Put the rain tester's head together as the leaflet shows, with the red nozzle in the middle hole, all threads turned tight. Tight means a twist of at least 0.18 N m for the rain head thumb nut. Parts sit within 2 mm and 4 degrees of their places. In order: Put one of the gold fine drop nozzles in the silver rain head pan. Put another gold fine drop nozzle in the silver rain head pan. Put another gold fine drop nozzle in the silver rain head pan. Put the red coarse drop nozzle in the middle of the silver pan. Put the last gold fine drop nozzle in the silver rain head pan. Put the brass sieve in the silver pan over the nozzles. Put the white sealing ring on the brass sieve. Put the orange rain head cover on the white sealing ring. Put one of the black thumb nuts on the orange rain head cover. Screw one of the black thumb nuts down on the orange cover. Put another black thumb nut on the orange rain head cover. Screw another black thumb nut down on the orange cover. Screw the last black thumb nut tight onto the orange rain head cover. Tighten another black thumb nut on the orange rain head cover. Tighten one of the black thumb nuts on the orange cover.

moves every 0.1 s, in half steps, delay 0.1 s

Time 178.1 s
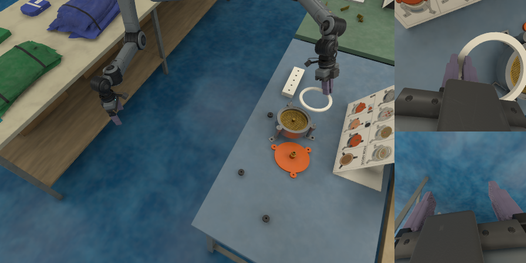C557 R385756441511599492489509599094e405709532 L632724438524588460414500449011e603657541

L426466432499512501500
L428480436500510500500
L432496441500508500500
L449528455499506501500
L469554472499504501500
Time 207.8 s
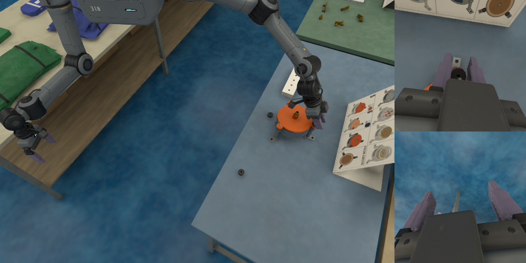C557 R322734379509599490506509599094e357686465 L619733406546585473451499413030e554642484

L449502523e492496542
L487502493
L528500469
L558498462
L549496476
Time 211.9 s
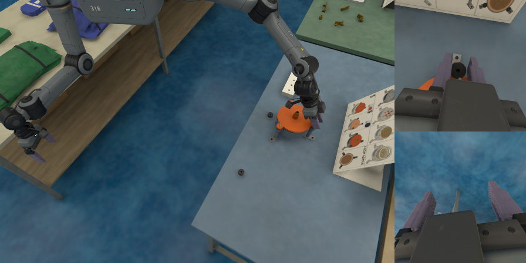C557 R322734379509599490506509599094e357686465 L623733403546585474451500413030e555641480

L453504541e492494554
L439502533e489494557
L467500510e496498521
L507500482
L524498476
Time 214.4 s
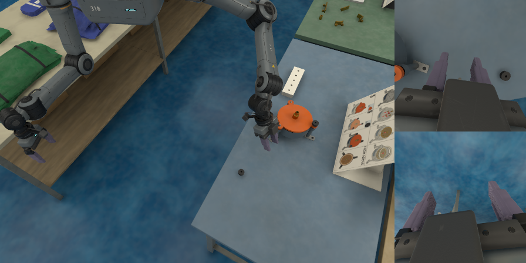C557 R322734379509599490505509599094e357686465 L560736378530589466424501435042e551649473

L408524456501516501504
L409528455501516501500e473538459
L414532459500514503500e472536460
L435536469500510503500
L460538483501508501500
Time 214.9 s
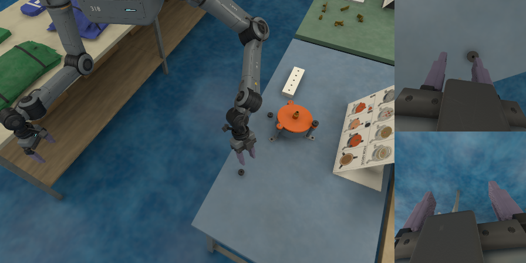C557 R322734379509599490505509599094e357686465 L534745365523590463415500447046e544660462

L482524493
hold
hold
hold
hold
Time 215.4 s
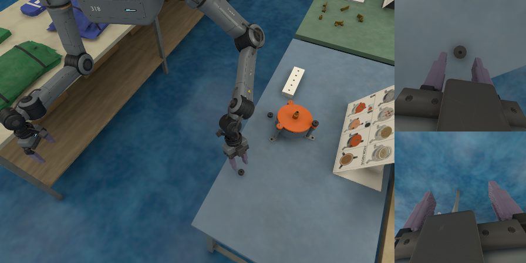C557 R322734379509599490506509599094e357686465 L532748364522590463414500449046e542661461

hold
L504514493
L507530487
L507538484499500501500
L510538484
L508530489
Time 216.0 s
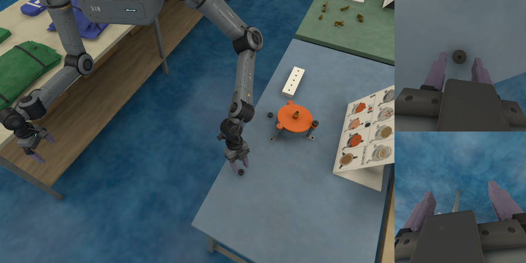C557 R322734379509599490506509599094e357686465 L534755362522590463414500449046e539664458

L504520493
hold
L501502499
hold
L500500500499500499460
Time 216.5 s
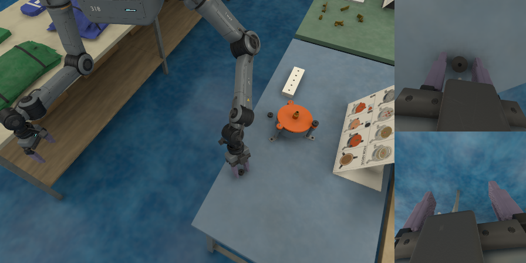C557 R322734379509599490506509599094e357686465 L535759360522590463414500449046e538665456

L499500501500500500460
L499500501500500500460
hold
L500500500500500500466
hold
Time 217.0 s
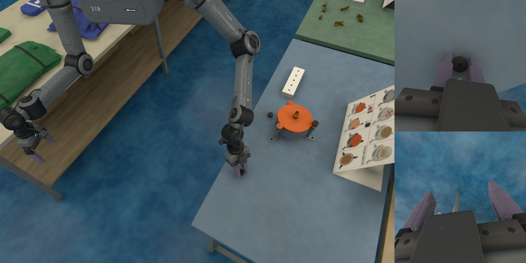C557 R322734379509599490506509599094e357686465 L535758360522590463414500449026e538665457

hold
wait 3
L504478504
L511456511500498500500
L533446530500492500500
L550446547501488501500e540460540
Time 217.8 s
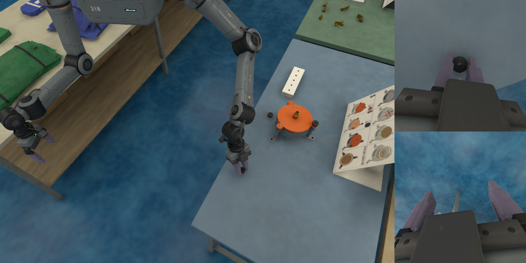C557 R322734379509599490506509599094e357686465 L536752362522590463415499447026e542661461

L559450559503486500500
L564456561501486499500
L562460562500486500500
L564460564501486501500
L565460562501486501500
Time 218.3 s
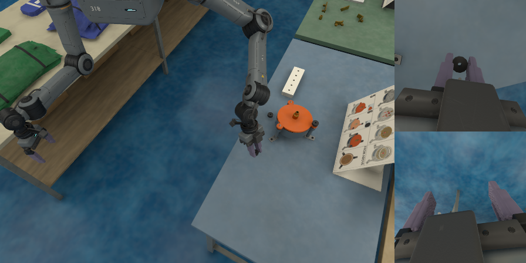C557 R322734379509599490506509599094e357686465 L555738381527591467424499436026e552648475

L564460561500484500500
L562460562500484500500
L562460562501486499500e506466554
L564462561500486497500e490488561
L559468557499486499500e468524564
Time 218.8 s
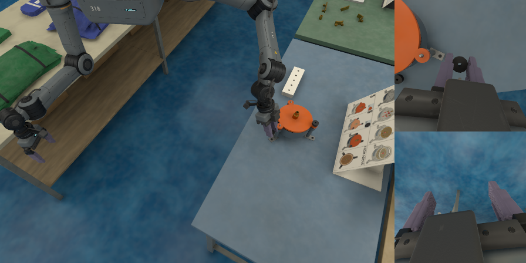C557 R323734379509599490506510599094e357686465 L573726398532590471433500425026e553640491

L545486548500488500500e463536548
L531502531501492499500e477522525
L517506514
hold
hold
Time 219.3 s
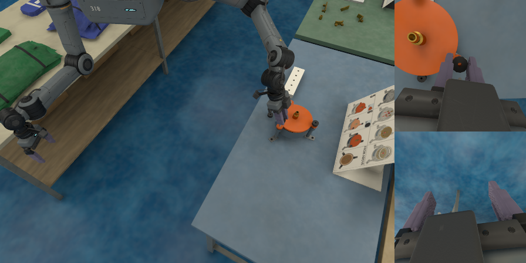C557 R322734379509599490506509599094e357686465 L580725405534590473438500421026e548645498

L500500500
L500502500
L500508500
L500516500
L499522501
L497522500
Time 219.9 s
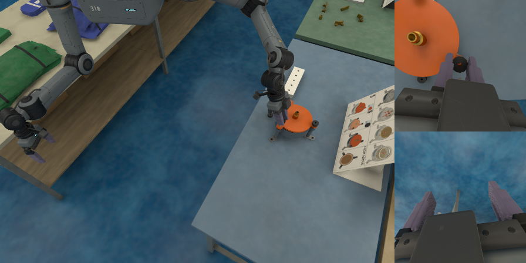C557 R322734379509599490506509599094e357686465 L580728406534590474438500421026e547646498

L499518499
L500514500
L500514500
L500514500
hold
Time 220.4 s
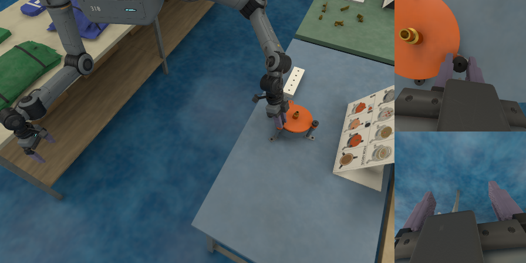C557 R322734379509599490506509599094e357686465 L580732406534590473438500422026e547647497

L500504500
hold
hold
L500504500500500500510
L500504500500500500504
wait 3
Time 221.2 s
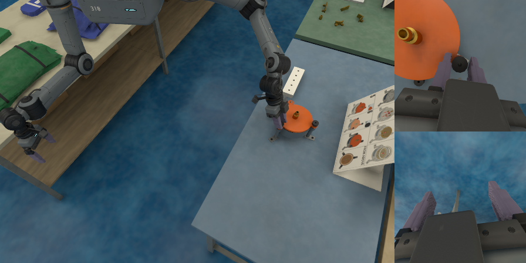C557 R322734379509599490506509599094e357686465 L580733406534590474438501421034e547647497

hold
hold
hold
L506500492
L518502476
L520502480499500501500
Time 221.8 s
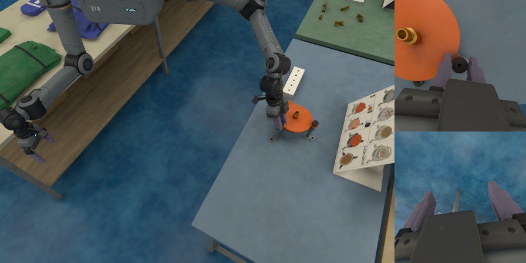C557 R322734379509599490505509599094e357686465 L581733404534590474438500421030e548647494

L508500506e503492506
L483500531
L453502544
L455502531
L486502497
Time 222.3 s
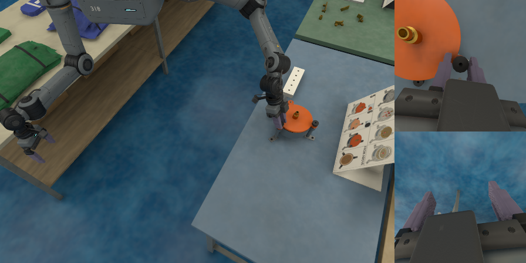C557 R322734379509599490505509599094e357686465 L576734409534590473438500421030e545647501

L524498465
L552498453e523500449
L547498467
L514498503
L476500535
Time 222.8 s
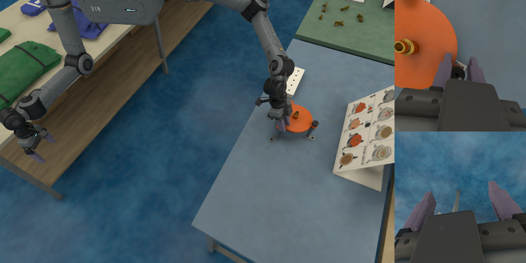C557 R323734379509599490506510599094e357686465 L584733402534590473438500421030e548647494

L446502545
L453502533
L487502496
L524500465e516502465
L552498453e524498448
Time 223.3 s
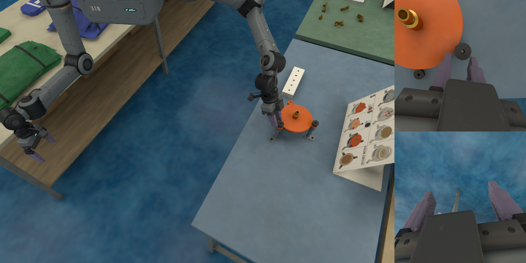C557 R322734379509599490505509599094e357686465 L577734407534590474438500421030e546647498

L547496467
L514498503
L476502535
L445502547
L453502533
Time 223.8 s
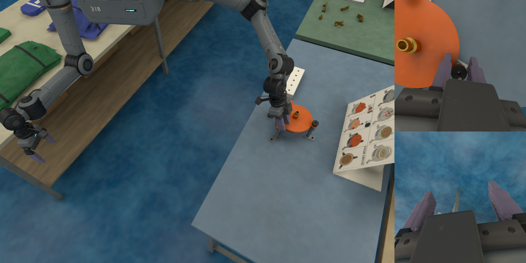C557 R322734379509599490506510599094e357686465 L578733407534590473438499421030e546647500

L487502496
L524500465e516500465
L552498453e524496448
L547496467
L514496503
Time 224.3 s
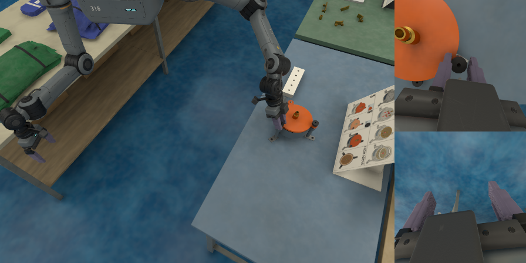C557 R323734379509599490506510599094e357686465 L584733402534590473438500421030e548647493

L476500535
L446502545
L455504531
L486502497
L524498465
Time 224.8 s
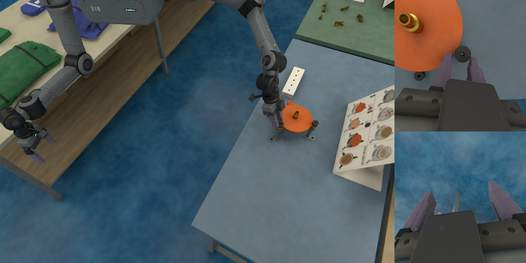C557 R322734379509599490505509599094e357686465 L576734408534590473438500421030e545647500

L552498453e523498449
L547498467e520494463
L514498503
L476500535
L445502547
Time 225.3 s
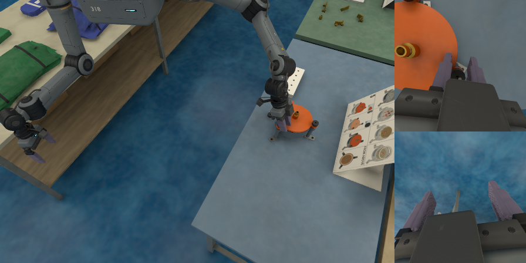C557 R322734379509599490506509599094e357686465 L582733405534590473438499422030e547647497

L455502531
L487502496
L524500465
L552498453e523498449
L547498467e518494465
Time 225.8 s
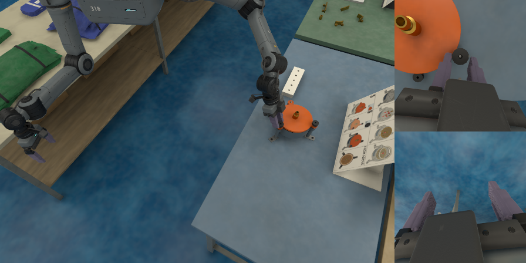C557 R322734379509599490505509599094e357686465 L580734405534590474438500421030e548648495

L514496503e503494503
L486500525e493496524
L475502520e492500520
L480502511e494502511
Le499500504
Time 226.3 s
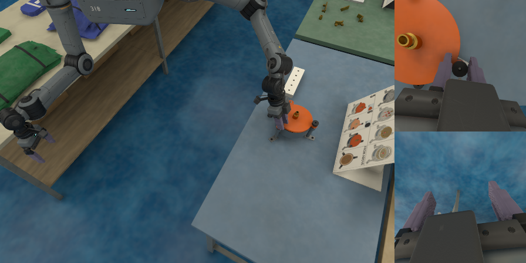C557 R322734379509599490506509599094e357686465 L580733406534590473438500421030e547647497

L499500499
hold
R500500500
L507500490
L518500476
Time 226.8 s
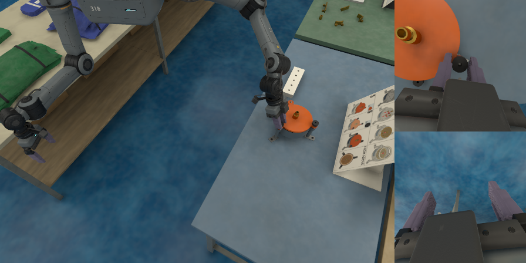C557 R322734379509599490505509599094e357686465 L581734404534590473438500421030e547647496

L518500482
L508498506
L484498527
L453502544
L455502531
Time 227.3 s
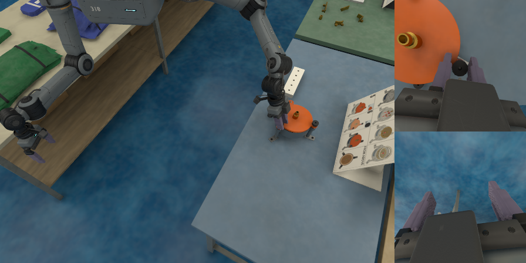C557 R322734379509599490505509599094e357686465 L577733409534590473438499421030e546647500

L486502497e501500496
L524500465e517500463
L552498453e523500449
L545498469
L513498504
